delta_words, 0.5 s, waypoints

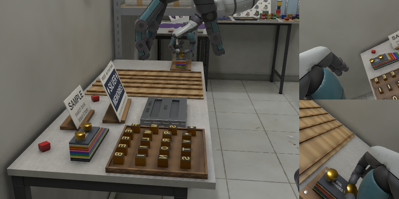R 155 349 1639, -1 100 -1, -100 -1 -6, 8, tips 24 36 133, 27 76 135, 9 54 86. L 62 124 644, 0 100 0, 100 0 5, 119, tips 22 14 152, 30 -130 154, 6 -130 154. Base. Camera 415, 0 34 94, 100 0 0

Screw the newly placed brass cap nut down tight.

R right 2 near 1 tipnear 1 cw 36 close 8t502508498i501492497m500500495 L right 0 tipaway 0 B500500500
